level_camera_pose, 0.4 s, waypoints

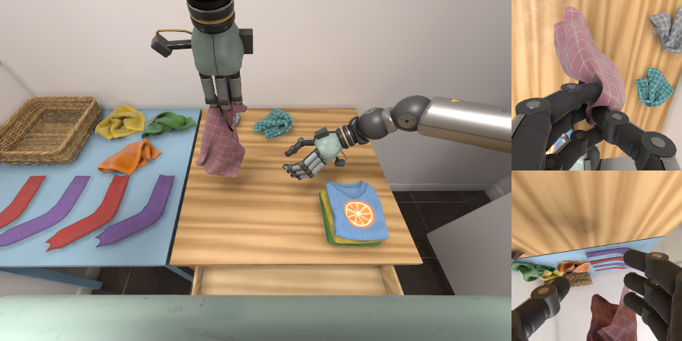R 105 489 381, -80 59 -3, -2 -8 -100, 50, tips 0 -35 145, 23 33 147, 0 33 146, -23 33 146. L -58 258 364, 0 98 20, -2 -20 98, 0, tips 0 4 144, 23 -4 145, 0 -14 148, -23 3 145. Base. Head 0 54. Camera 1446, 0 82 58, 100 0 0
R526622345420559497498492400050t500500500i500500500m500500500r500500500 L486564341500598520498480598000t500500500i500500500m500500500r500500500 B500500500 E500500

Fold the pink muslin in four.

R517621342411544494498482402051t500499500r500501500 Lt500493497m500508498
